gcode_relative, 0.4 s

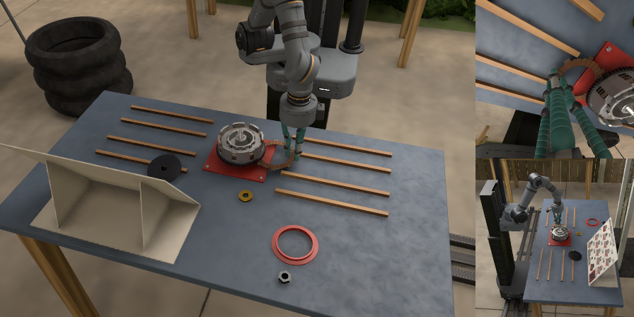R 413 55 31, 1 1 -100, 93 -38 0, 20. Base. Camera 1309 148 893, -68 -21 -70, -27 96 -2

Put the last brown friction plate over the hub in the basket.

G91 G1 X-12.2 Y44.9 Z15.4 A-0.5 B0.0 C0.0 S9.3
